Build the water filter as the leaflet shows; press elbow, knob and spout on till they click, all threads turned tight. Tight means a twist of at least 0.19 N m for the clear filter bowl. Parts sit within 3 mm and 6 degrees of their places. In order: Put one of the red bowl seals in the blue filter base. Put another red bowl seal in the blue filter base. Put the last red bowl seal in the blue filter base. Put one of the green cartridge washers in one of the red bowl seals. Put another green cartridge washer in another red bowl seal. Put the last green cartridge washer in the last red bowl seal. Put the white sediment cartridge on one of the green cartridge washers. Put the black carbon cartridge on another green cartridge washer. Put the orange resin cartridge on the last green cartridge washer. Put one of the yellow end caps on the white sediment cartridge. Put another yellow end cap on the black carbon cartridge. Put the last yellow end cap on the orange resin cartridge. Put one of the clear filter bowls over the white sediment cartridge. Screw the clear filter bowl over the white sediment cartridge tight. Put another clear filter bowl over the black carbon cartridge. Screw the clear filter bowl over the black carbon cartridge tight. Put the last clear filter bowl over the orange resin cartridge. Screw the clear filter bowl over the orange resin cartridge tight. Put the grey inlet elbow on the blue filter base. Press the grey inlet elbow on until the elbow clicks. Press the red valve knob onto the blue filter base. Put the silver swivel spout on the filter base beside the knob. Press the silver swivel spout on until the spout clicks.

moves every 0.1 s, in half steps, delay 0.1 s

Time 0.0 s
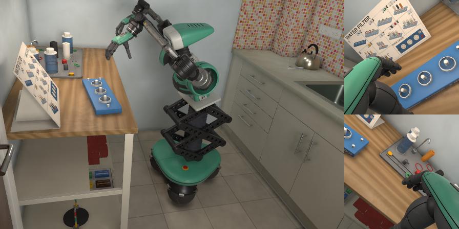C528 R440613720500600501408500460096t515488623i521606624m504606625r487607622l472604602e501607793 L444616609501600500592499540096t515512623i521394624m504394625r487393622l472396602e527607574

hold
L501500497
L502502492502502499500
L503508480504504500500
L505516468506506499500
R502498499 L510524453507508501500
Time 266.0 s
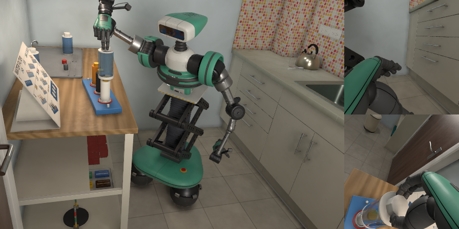C528 R432595581500600500507500400036t516520624i524571625m507571625r490543556l478542551e414592673 L628775660566555552526549416096t515512623i521394624m504394625r487393622l472396602e617685630

R498578501
R501580502
R501582502
R501578502
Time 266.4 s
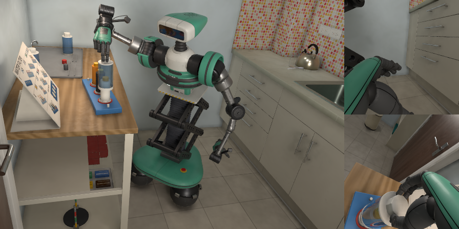C528 R432611580500600500506500400036t516520624i524571625m507571625r490543556l478542551e411598677 L628775660566555552526549416096t515512623i521394624m504394625r487393622l472396602e617685630

R498556501
R500532500
R500518500
R503516501e499500507
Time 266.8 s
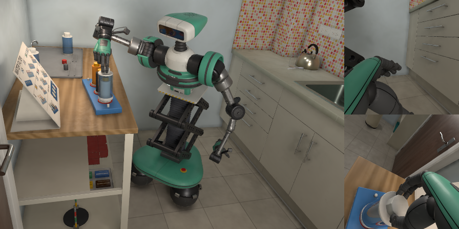C528 R432622580500600500506500400036t516520624i524571625m507571625r490543556l478542551e408604680 L628775660566555552526549416096t515512623i521394624m504394625r487393622l472396602e617685630

R500510500
hold
hold
R503506501500538500500
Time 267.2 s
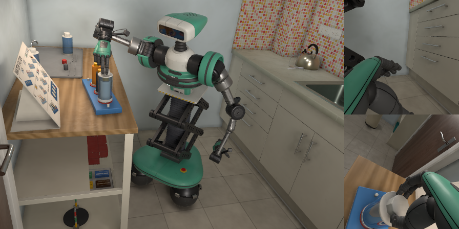C528 R432624580500600499506500400035t515520624i523571625m507571625r490543556l478542551e408604680 L628775660566555552526548416096t515512623i521394624m504394625r487393622l472396602e617685630

R502504499500574500500t502520496i499491498
R502504499500596500500
R501504497500598500500e520458466
R502504499500598500500t504519496
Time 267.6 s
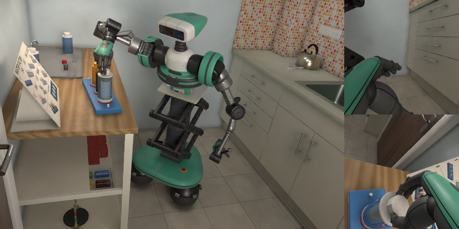C528 R432624580500600500467500406036t514520624i524571625m507572625r490543556l478542551e410600679 L628775660566555552526548416096t515512623i521394624m504394625r487393622l472396602e617685630

R500504500500598500500e533452445
R499504498500598500500
R500504500500598500500
R500506500500598500500e550462430
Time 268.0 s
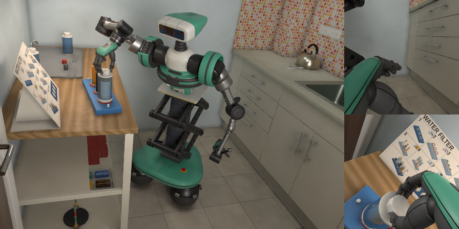C528 R431625580500600500415500447036t515520624i524570625m507572625r490543556l478542551e416591669 L628775660566555552526548416096t515512623i521394624m504394625r487393622l472396602e617685630

R500506500500592500500t502514497i499494498m499492497e560450443
R500500500501562502500t501505499i500498499m500497499
R500496500501526502500t500499500i500501500m500501500
R500496500500504500500t500498500i500501500
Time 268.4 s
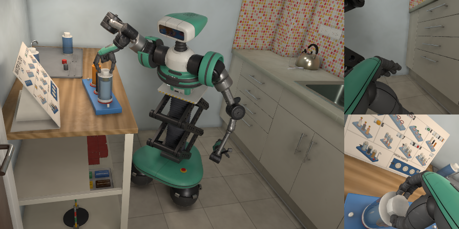C528 R431625580500600500400500499036t515520624i524571625m506572625r490543556l478542551e425584658 L628775660566555552526549416096t515512623i521394624m504394625r487393622l472396602e618685630

R500496500500490500500t500498500i500502500m500501500
R502496499500456500500t500498500i500502500m500502500e480502534
R503498501501416502500t500495500i500506500m500506500r500499501l500499501
R502498503501392502500t500496500i500506500m500507500r500499502e448528580
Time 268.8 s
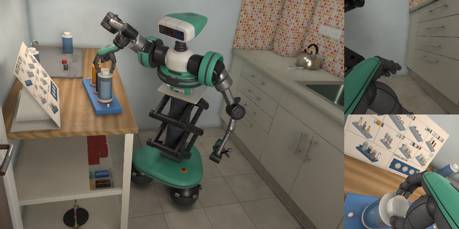C528 R431624580500600500400500499040t515518624i524573625m507574625r490543556l478542551e424584659 L628775660566555552526549416096t515512623i521394624m504394625r487393622l472396602e618685630

R499500503503388501500m500504500r500498506l501498505
R500498500502388499500t501500500r500499504l501499504
R503500501502386499500r501497504l501499506e458558565
R501500502500386500500r500499505
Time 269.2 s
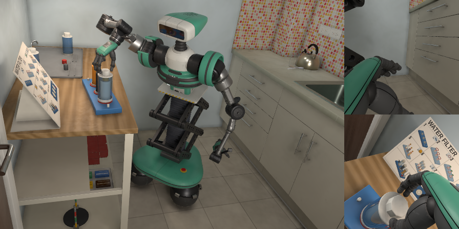C528 R432624580499600501426500433050t514514624i524579625m507580625r490541560l478540554e414591674 L628775660566555552526548416096t515512623i521394624m504394625r487393622l472396602e617685630

R502500503500386500500l500499504e477546536
R499500503502388499500r500501503l500500502
R499500503502388499500l500500501
R498502501501388497500r500500501
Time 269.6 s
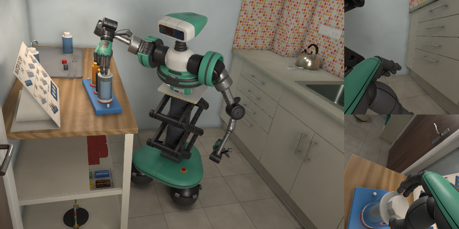C528 R432624581499600501504501400050t515514624i524579625m507580625r490540565l478539559e409600681 L628775660566555552526548416096t515512623i521394624m504394625r487393622l472396602e617685630

R500502500501386497500e501520449
R500502500502386499500
R501500502502386499500t500503500i500497500m500498500
R501502502502386499500t500508500i500492500m500492500e528502404
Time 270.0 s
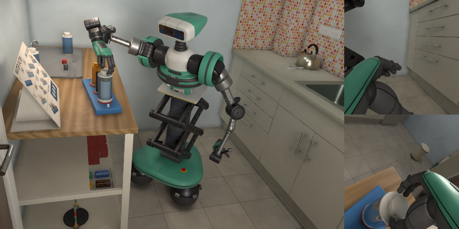C528 R432624581499600500573501432050t515514624i524579625m507580625r490540566l478539559e409605672 L628775660566555552526548416096t515512623i521394624m504394625r487393622l472396602e617685630

R501502502502394499500t500512500i500488500m500489500
R501502502501430502500t500507500i500493500m500492500
Rt499503499i499502500m500502500r500500499
R500502500t499511498i499501500m500500499r500500497l501500498
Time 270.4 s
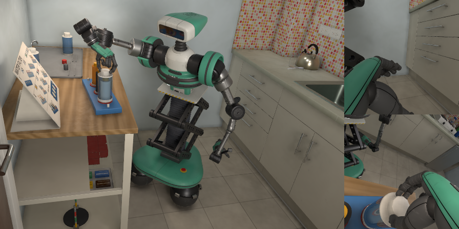C528 R432624581500600499600500493037t517519625i524570625m507572625r490540566l478539559e415605655 L628775660566555552526549416096t515512623i521394624m504394625r487393622l472396602e617685630

Rt499518496i499496499m500497498
Rt500517496m500495498r500500497l501500497
Rt500519496i499492498m499491498r500500497
Rl501500498
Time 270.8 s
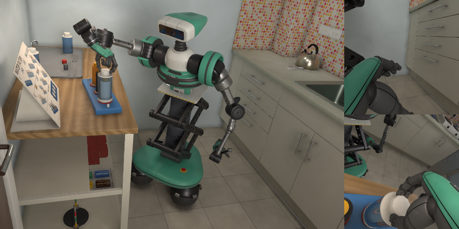C528 R431624581500600500600500495035t517521624i523571625m507573624r490540563l479539557e415605654 L628775660566555552526548416096t515512623i521394624m504394625r487393622l472396602e617685630

R503500498500524500500r500500497l500500498
R503498498500566500500l500500498e473500561
R503498498498600501500m500492498r500501497l500500498
R503498498498614501500e471494599
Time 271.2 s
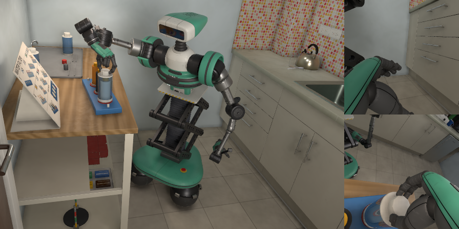C528 R432624581499600500595501468035t517521624i523570625m506572625r490540560l479540554e413606659 L628775660566555552526548416096t515512623i521394624m504394625r487393622l472396602e617685630

R503498496497614499500r500501498l500501498
R503496496497614499500
R503496496497614499500e498480561
R503496496497614499500r500501499l500501499
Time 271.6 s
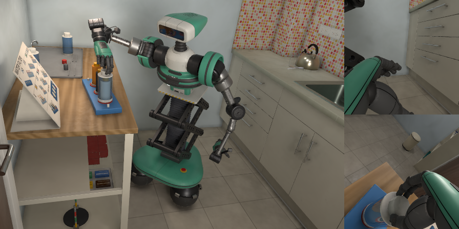C528 R433624581499600501544501410035t516521624i523570625m506573625r490541557l478540552e409604676 L628775660566555552526548416096t515512623i521394624m504394625r487393622l472396602e618685630

R501494497497614499500e513460518
R500496496497614499500
R500494496497614499500m500490497r499501499l500501499
R500494496497614499500e533442454
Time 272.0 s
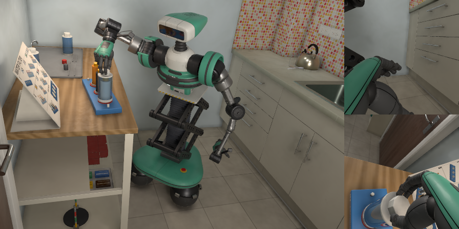C528 R433625580500600501468501405035t516522624i523570625m506573625r490541557l478541552e411597681 L628775660566555552526549416096t515512623i521394624m504394625r487393622l472396602e617685630

R501496497497614499500
R499494498498614501500e552442429
R499496498498614501500
R497496499498616501500e560462415
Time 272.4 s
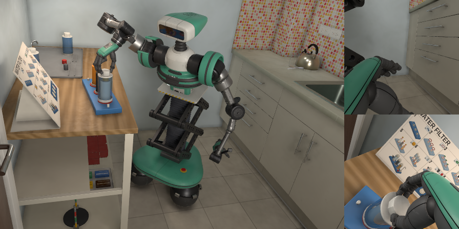C528 R432625580500600500415500447035t515522624i523571625m506574625r490542556l478542551e418587670 L628775660566555552526549416096t515512623i521394624m504394625r487393622l472396602e617685630

R498496501498592501500t501509498i500496499m500495498
R501498502500548500500t501500500i500501500m500499500
Rt500499500m500501500
R501498502500498500500t500498500i500501500m500501500
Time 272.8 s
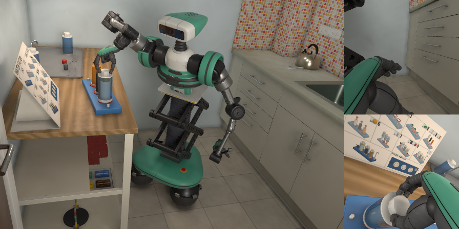C528 R432625579500600500400500505037t515521624i524572625m506575626r490542556l478542551e427582657 L628775660566555552526549417096t515512623i521394624m504394625r487393622l472396602e617685630

R503500501500474500500t500498500i500502500m500502500
R503500501502434499500t500497500i500503500m500502500
R504498503503402501500t500494500i500507500m500505499r500500503l501498502e452524573
R502498503501388502500i500505500r500499504l500499503
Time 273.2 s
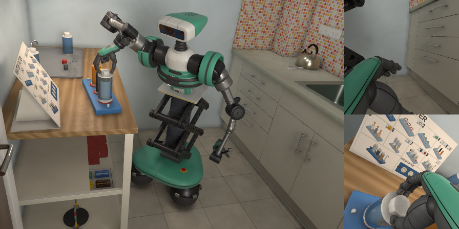C528 R432625579500600500403500476043t515518624i524575625m506578626r490542556l478542551e424583661 L628775660566555552526549417096t515512623i521394624m504394625r487393622l472396602e617685630

R502500503501386502500m500502500r500498508l501498506e449544581
R500500504502386499500t500499500m500499500l500499503
R500500504502386499500
R500500504502388499500r500500502l500500502
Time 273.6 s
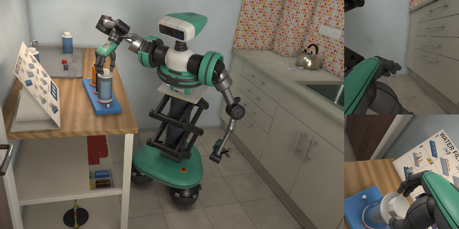C528 R433624580499600501440500420050t515514624i524579625m506580625r490540563l478540556e414591676 L628775660566555552526548416096t515512623i521394624m504394625r487393622l472396602e617685630

R499500503500388500500r500500502e478546526
R499502503502388499500
R499502503501386497500l501500501
R499502503501386497500l501500501
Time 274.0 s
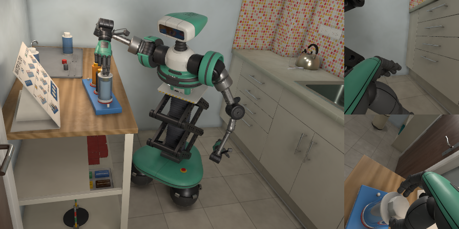C528 R433624581499600501523501403050t515514624i524579625m506580625r490540566l478540558e409601681 L628775660566555552526548416096t515512623i521394624m504394625r487393622l472396602e617685630

R497502502502386499500e505514440
R498502501502388499500
R500500500502388499500t500506500i500495500m500495500l500499501
R500502500502386499500t500511500i500489500m500489500e533500399
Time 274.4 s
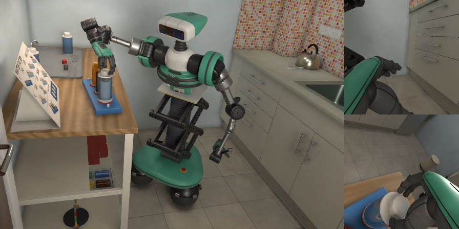C528 R432624581500600500585500447050t515514624i524579625m506579625r490540566l479540559e410605670 L628775660566555552526548416096t515512623i521394624m504394625r487393622l472396602e617685630

R498502501502410499500t500512500i500488500m500488500
R500502500501452502500t500502500i500501500m500501500
R500500500501486502500t499508498i500503500m500501499r500501498l501501498
Rt499516496i499499499m500498498r500500497
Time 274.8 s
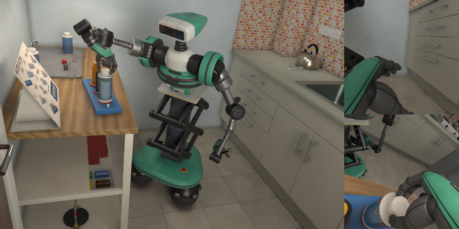C528 R432624581501600500600499494037t517519625i524570626m506572626r490540566l478539560e415605655 L628775660566555552526549416096t515512623i521394624m504394625r487393622l472396602e617685630

Rt500517496i499495499m500495498l501500497
Rt500519496i499491499m500490498r500500497l501500498
Ri499492499r500500497l500500498
R504500500501508502500r500500497l500500498
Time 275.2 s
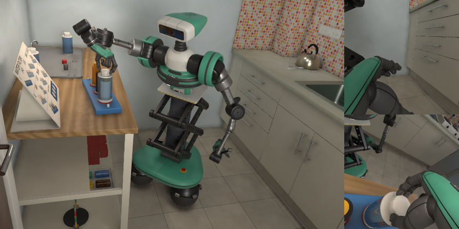C528 R431624581500600500600500495035t517521624i523570625m507573625r490540562l479539556e415605655 L628775660566555552526548416096t515512623i521394624m504394625r487393622l472396602e617685630

R503500498499544503500t500519495r500500497l500500498
R503500498499586503500i500495498l500501498e468500578
R503498498498610501500t500520495r500501497l500501498
R503498498497614499500e476492596
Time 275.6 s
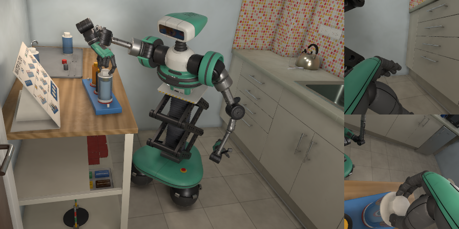C528 R432625581499600501591501458035t517521624i524570625m507572625r490540559l478540554e412605662 L628775660566555552526548416096t515512623i521394624m504394625r487393622l472396602e617685630

R503498496497614499500m499491497r500501498l500501498
R503496496497614499500
R503496496497614499500e502476549
R503496496497614499500i499494499r500501499
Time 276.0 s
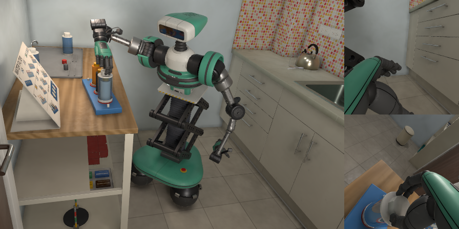C528 R432625581499600501544501410035t516521624i524570625m506573625r490541557l478541552e409603678 L628775660566555552526548416096t515512623i521394624m504394625r487393622l472396602e617685630

R503494496497614499500
R503494496497614499500e522450483
R500494496497614499500m500490497r500501499
R500494496498614501500e540438445
